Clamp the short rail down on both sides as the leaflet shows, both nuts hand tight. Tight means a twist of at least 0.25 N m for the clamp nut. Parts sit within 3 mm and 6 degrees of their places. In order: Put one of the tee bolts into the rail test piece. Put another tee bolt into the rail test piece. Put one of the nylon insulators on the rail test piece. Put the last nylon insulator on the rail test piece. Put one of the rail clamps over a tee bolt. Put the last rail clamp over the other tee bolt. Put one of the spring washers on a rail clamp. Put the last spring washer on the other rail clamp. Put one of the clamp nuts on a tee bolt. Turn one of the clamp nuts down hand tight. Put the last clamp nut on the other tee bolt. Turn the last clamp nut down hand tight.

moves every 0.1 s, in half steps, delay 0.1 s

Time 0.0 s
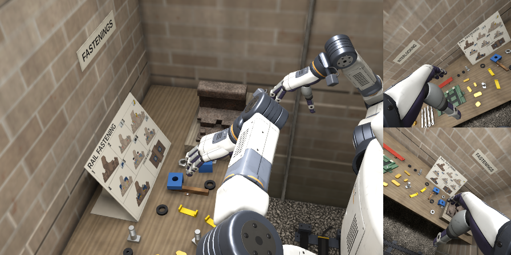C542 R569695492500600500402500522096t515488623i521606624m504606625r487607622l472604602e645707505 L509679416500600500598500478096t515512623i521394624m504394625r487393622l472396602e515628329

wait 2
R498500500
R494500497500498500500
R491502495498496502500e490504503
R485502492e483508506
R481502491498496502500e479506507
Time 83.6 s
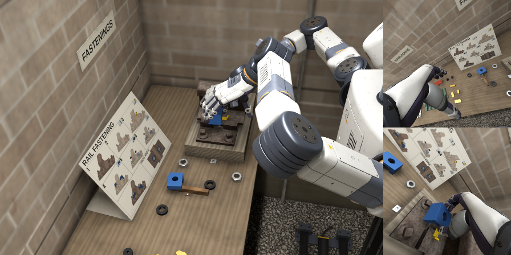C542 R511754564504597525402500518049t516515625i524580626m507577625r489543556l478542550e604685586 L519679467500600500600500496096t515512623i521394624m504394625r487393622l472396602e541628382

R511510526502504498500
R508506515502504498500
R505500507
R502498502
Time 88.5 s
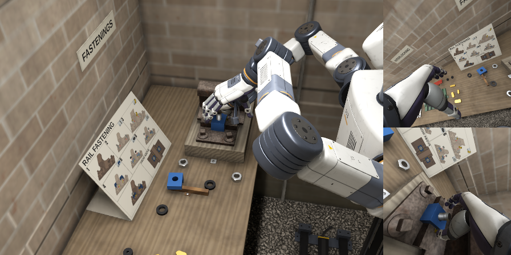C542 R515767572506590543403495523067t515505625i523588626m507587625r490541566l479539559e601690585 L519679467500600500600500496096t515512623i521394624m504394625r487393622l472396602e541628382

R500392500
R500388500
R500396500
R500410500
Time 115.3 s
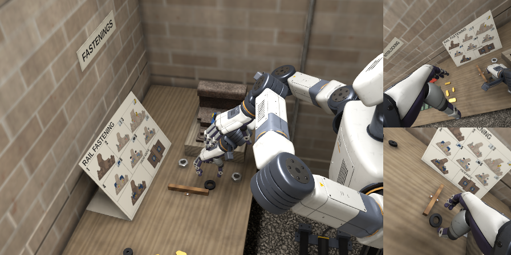C542 R504788510498600490402500521057t515511625i524583625m507583625r490540566l478539560e580730575 L519705467500600500600500496096t515512623i521394624m504394625r487393622l472396602e541654382

R499506496
hold
hold
hold
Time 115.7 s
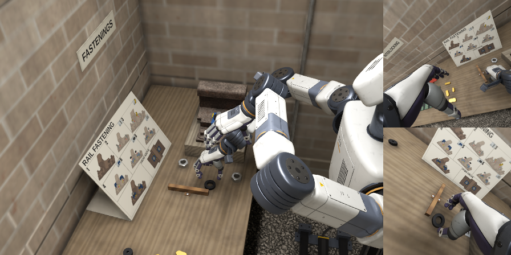C542 R503790509498600491403500522057t515511625i524583625m507583625r490540566l478539560e579731574 L519705467500600500600500496096t515512623i521394624m504394625r487393622l472396602e541654382

R502516500498500502500e500498500
R502534500
R500544500
R500542500t500506500i500494500m500494500
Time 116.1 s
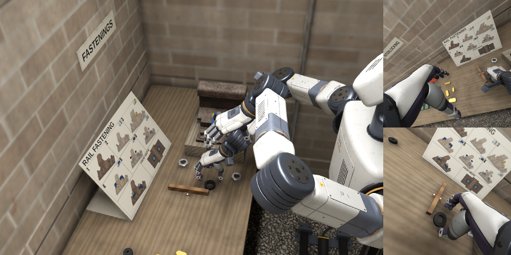C542 R503794509497599490403500522057t515511625i524583625m507583625r490540566l478539560e579731574 L519705467500600500600500496096t515512623i521394624m504394625r487393622l472396602e541654382

R500532500t500512500i500488500m500488500
R500522500t500507500i500493500m500492500
R500512498t501506499m500498499r500500499
Rt501513498i500495499m500496499r500500497l501501498
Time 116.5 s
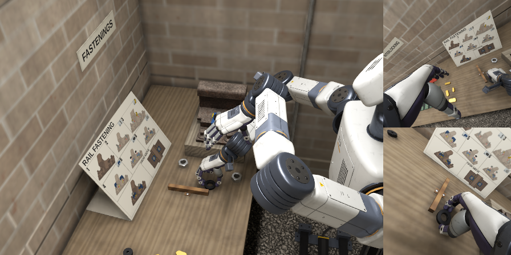C542 R503800509497599490403500522040t515519625i524574626m506574625r490540566l478539560e579734573 L519705467500600500600500496096t515512623i521394624m504394625r487393622l472396602e541654382

Rt502521495i499490498m499492498
Ri499489498m499491498r500500497l501501497
Rt502520495i499487497m500489497r500500497
Rr500500497l500500498
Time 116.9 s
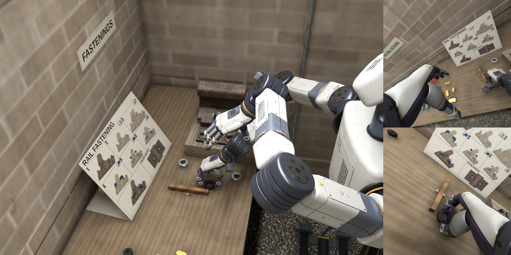C542 R503800509497599490403500522036t515522624i524574625m506573625r491540563l479540557e579735573 L519705467500600500600500496096t515512623i521394624m504394625r487393622l472396602e541654382

Rt501520495r500500497l500500498
Rt501520495i498488498m500491498r500500497l500500498
hold
R500488502t501518496i498489498r499501498l500501498
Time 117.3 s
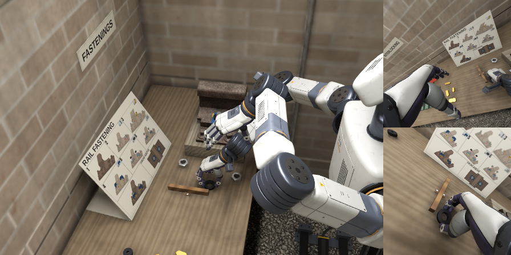C542 R503800509497599490403500522036t515522624i524573625m507573625r491540559l479540554e579735573 L519705467500600500600500496096t515512623i521394624m504394625r487393622l472396602e541654382

R500468502l500501498
R501436510t502517496i499490498m499492498l500501498
R503404521t502516497r500501499
R507388537t502515497i499491498m500493498l500501499
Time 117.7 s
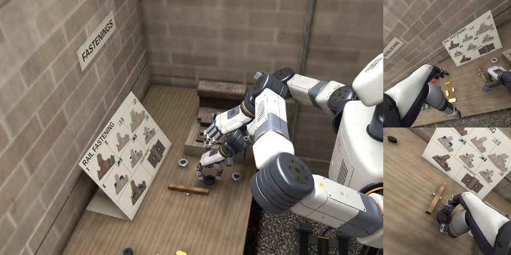C542 R504791510497599490403499522036t515522624i524573625m506573625r490541557l478541552e580732574 L519705467500600500600500496096t515512623i521394624m504394625r487393622l472396602e541654382

R511388554t501514497r500501499
R513394568i499492498m500494498r500501499e551430537
R513402579t501514497i499492499r500502499e562432535
R516412589e573438530
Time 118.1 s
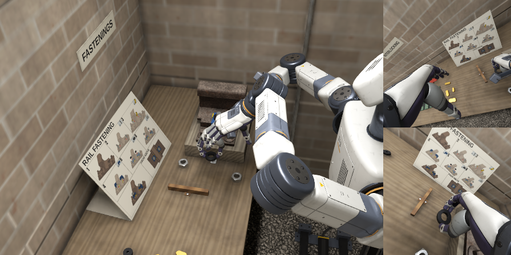C542 R506769522497599490403499522036t515521624i524573625m506573625r490542556l478542551e588719581 L519705467500600500600500496096t515512623i521394624m504394625r487393622l472396602e541654382

R517420595t501515497
R518426601
R518432605
R519436610t501513497
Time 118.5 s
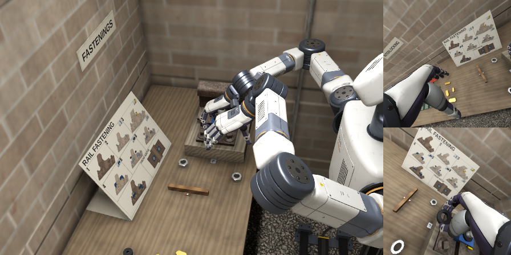C542 R510752542497599490403499522036t515521624i524573626m506573625r490543556l478542551e604708587 L519705467500600500600500496096t515512623i521394624m504394625r487393622l472396602e541654382

R519442612
R521448612i499493498
R520452616
R520458618t501514497i499492498
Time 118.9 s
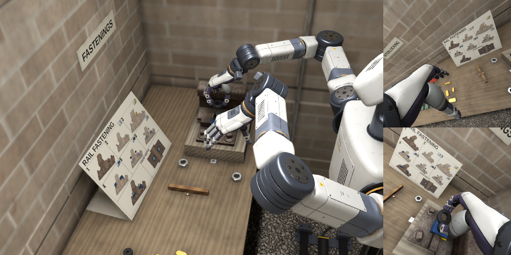C542 R514741565497599489403499522037t515521624i524573625m506573625r490543556l478542551e618700587 L519705467500600500600500496096t515512623i521394624m504394625r487393622l472396602e541654382

R522462620502500498500t501517496i499491498m500493498
R522476620t501518496i499490498m500492498e522500499
R522490620
R519510612t501518496
